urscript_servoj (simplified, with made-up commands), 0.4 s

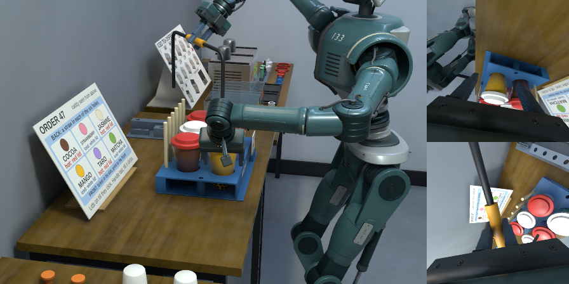R joints 137 37 -120 109 -86 46 -42, 531 -89 376, 63 31 -72, -64 -32 -70, 21. L joints 70 62 -72 82 -65 85 -83, 471 301 147, -11 -56 -82, 98 -18 -1, 83. Torso joints 451. Base. Camera 607 1695 769, -7 -92 -38, -100 7 1
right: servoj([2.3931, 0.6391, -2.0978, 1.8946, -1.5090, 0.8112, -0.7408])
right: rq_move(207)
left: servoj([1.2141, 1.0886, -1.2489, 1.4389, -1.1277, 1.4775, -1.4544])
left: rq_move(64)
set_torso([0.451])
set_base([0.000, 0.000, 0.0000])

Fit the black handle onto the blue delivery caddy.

right: servoj([2.4611, 0.3263, -2.0776, 1.8569, -1.5805, 0.9833, -0.1774])
right: rq_move(255)
